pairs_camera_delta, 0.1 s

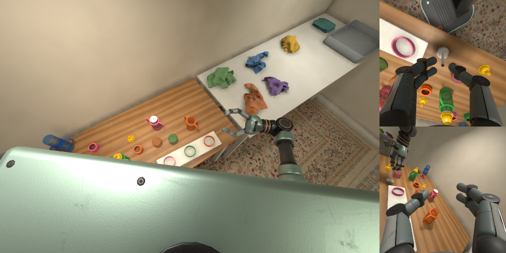R 163 -21 647, -99 -12 5, 10 -96 -24, 54, tips 0 -36 146, 12 35 147, -12 35 147. L -202 250 710, 0 42 91, -60 72 -33, 22, tips 0 20 146, 12 -20 147, -12 -19 147. Base. Camera 874, 0 -42 -91

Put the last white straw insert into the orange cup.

R: position x=+0 y=+0 z=+0 grip=+1 thumb thumb_x=+0 thumb_y=+0 thumb_z=+0 index index_x=+0 index_y=-1 index_z=+0 middle middle_x=+0 middle_y=+0 middle_z=+0 | L: position x=+0 y=+8 z=+19 rotation rx=-0.5 ry=+0.0 rz=+0.0 grip=-1 thumb thumb_x=+0 thumb_y=+0 thumb_z=+0 index index_x=+0 index_y=+0 index_z=+0 middle middle_x=+0 middle_y=+0 middle_z=+0 | base forward=+0 left=+0 turn_left=+0.0
